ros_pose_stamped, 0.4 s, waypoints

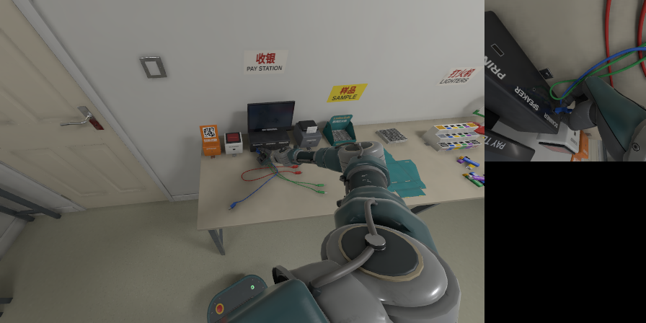R 640 -412 862, 98 16 -10, -11 5 -99, 0, tips 13 38 124, 16 57 126, 7 45 62, -10 43 56, -22 42 51. Base. Head -27 51. Camera 121 -41 1541, 56 -28 -78, -45 -89 0
pose: {position: {x: 0.6401, y: -0.4125, z: 0.8624}, orientation: {x: -0.549, y: 0.499, z: -0.416, w: 0.527}}
gripper: {position: 0.0000}
thumb: {thumb_x: 0.0130, thumb_y: 0.0383, thumb_z: 0.1240}
index: {index_x: 0.0158, index_y: 0.0575, index_z: 0.1258}
middle: {middle_x: 0.0068, middle_y: 0.0450, middle_z: 0.0625}
ring: {ring_x: -0.0099, ring_y: 0.0435, ring_z: 0.0563}
little: {little_x: -0.0222, little_y: 0.0418, little_z: 0.0510}
base: {forward: 0.0000, left: 0.0000, turn_left: 0.000}
head: {pan: -0.471, tilt: 0.885}

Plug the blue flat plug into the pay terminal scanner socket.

pose: {position: {x: 0.6420, y: -0.4124, z: 0.8626}, orientation: {x: -0.490, y: 0.550, z: -0.498, w: 0.457}}
thumb: {thumb_x: 0.0161, thumb_y: 0.0463, thumb_z: 0.1220}
index: {index_x: 0.0178, index_y: 0.0475, index_z: 0.1228}
middle: {middle_x: 0.0067, middle_y: 0.0450, middle_z: 0.0632}
ring: {ring_x: -0.0103, ring_y: 0.0430, ring_z: 0.0562}
little: {little_x: -0.0217, little_y: 0.0415, little_z: 0.0518}
base: {forward: -0.0001, left: 0.0000, turn_left: 0.000}
